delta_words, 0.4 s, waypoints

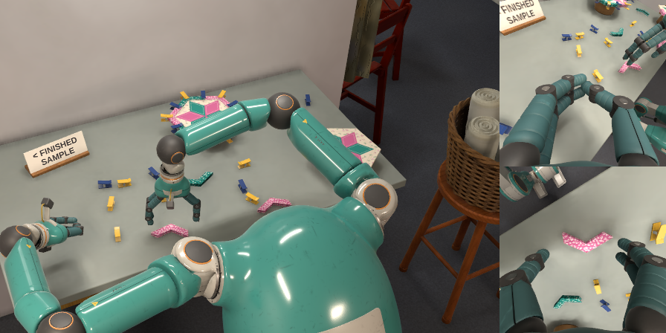R -138 1316 1253, -1 100 0, -100 -1 -6, 102, tips 0 -60 145, 12 59 147, -12 59 147. L -377 1264 1163, 31 57 76, 95 -13 -29, 0, tips 0 6 144, 12 -3 146, -12 -3 146. Base. Camera 2182, 3 67 74, 100 -5 0

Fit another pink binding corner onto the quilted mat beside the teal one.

R left 4 down 53 near 4 ccw 1 open 1t500500500i500500500m500500500 L right 0t500499500i500500499m500501499 B500500500
